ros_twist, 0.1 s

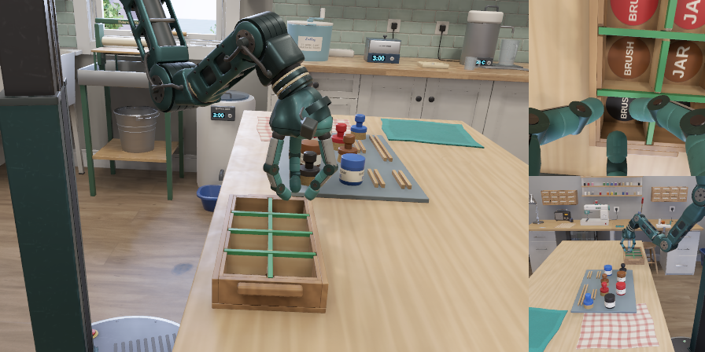R 308 -445 966, 1 -4 -100, -71 70 -3, 26, tips 0 -22 153, 18 11 153, -18 10 152. Base. Camera 35 -1094 1251, 30 89 -35, 95 -30 4

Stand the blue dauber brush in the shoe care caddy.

twist: {linear: {x: 0.101, y: 0.092, z: 0.082}, angular: {x: -0.47, y: -0.34, z: 0.42}}
gripper: {position: 0.044}
thumb: {thumb_x: 0.000, thumb_y: 0.000, thumb_z: 0.000}
index: {index_x: 0.000, index_y: 0.000, index_z: 0.000}
middle: {middle_x: 0.000, middle_y: 0.000, middle_z: 0.000}
cmd_vel: {linear: {x: 0.000, y: 0.000}, angular: {z: 0.00}}
